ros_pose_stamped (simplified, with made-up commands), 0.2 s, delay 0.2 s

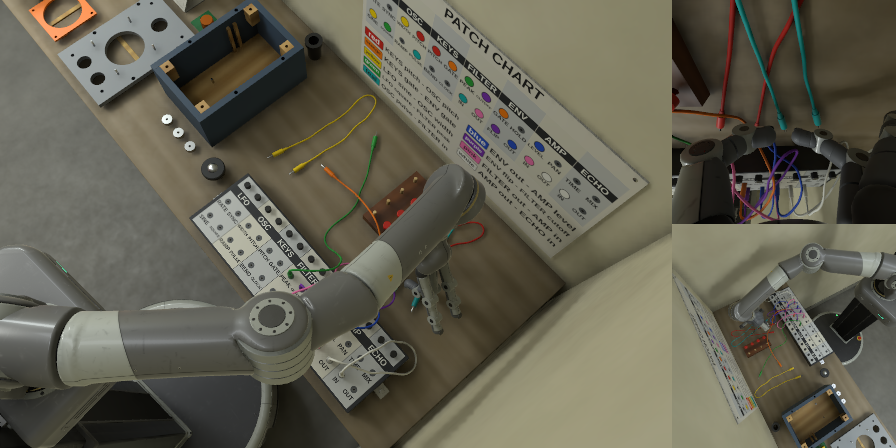R 587 -336 32, -40 -3 -92, -12 -99 8, 18, tips 0 -22 158, 30 125 157, 0 20 160, -30 125 157. Base. Camera 311 -425 1184, 23 22 -95, 66 -75 -2
pose: {position: {x: 0.5868, y: -0.3355, z: 0.0320}, orientation: {x: 0.976, y: -0.066, z: -0.204, w: 0.027}}
gripper: {position: 0.0184}
thumb: {thumb_x: 0.0000, thumb_y: -0.0220, thumb_z: 0.1575}
index: {index_x: 0.0303, index_y: 0.1251, index_z: 0.1566}
middle: {middle_x: 0.0000, middle_y: 0.0197, middle_z: 0.1595}
ring: {ring_x: -0.0303, ring_y: 0.1250, ring_z: 0.1566}
base: {forward: 0.0000, left: 0.0000, turn_left: 0.000}

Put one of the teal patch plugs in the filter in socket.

pose: {position: {x: 0.5796, y: -0.3346, z: 0.0071}, orientation: {x: 0.975, y: -0.082, z: -0.203, w: 0.023}}
gripper: {position: 0.0182}
thumb: {thumb_x: 0.0000, thumb_y: -0.0218, thumb_z: 0.1575}
index: {index_x: 0.0303, index_y: 0.1250, index_z: 0.1568}
middle: {middle_x: 0.0000, middle_y: 0.0196, middle_z: 0.1596}
ring: {ring_x: -0.0303, ring_y: 0.1253, ring_z: 0.1560}
